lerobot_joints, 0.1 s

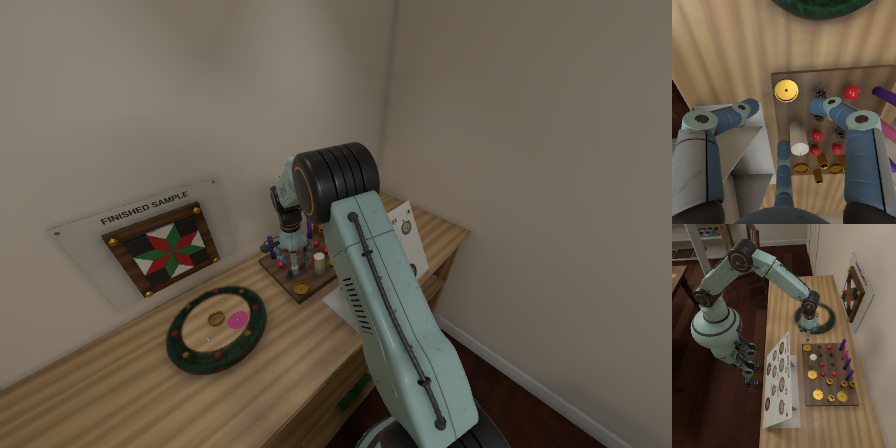R joints 18 39 84 2 52 16, 543 -180 176, 0 0 -100, 81 -58 0, 64, tips 0 -40 146, 35 20 147, -35 20 147. Torso joints 315. Base. Camera 30 148 782, 56 -57 -60, -71 -70 0
{"j1.pos": 18.2, "j2.pos": 39.0, "j3.pos": 84.4, "j4.pos": 1.9, "j5.pos": 52.2, "j6.pos": 16.5, "grip.pos": 45, "thumb_x.pos": 0.0, "thumb_y.pos": -40.3, "thumb_z.pos": 146.2, "index_x.pos": 34.9, "index_y.pos": 19.9, "index_z.pos": 146.6, "middle_x.pos": -34.8, "middle_y.pos": 19.9, "middle_z.pos": 146.6, "t1.pos": 314.9, "forward.pos": 0.0, "left.pos": 0.0, "turn_left.pos": 0.0}

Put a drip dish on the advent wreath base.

{"j1.pos": 18.7, "j2.pos": 42.9, "j3.pos": 85.2, "j4.pos": 1.9, "j5.pos": 47.1, "j6.pos": -0.8, "grip.pos": 45, "thumb_x.pos": 0.0, "thumb_y.pos": -40.5, "thumb_z.pos": 146.3, "index_x.pos": 34.9, "index_y.pos": 20.0, "index_z.pos": 146.1, "middle_x.pos": -34.9, "middle_y.pos": 20.0, "middle_z.pos": 146.1, "t1.pos": 314.9, "forward.pos": -0.2, "left.pos": 0.2, "turn_left.pos": 0.0}
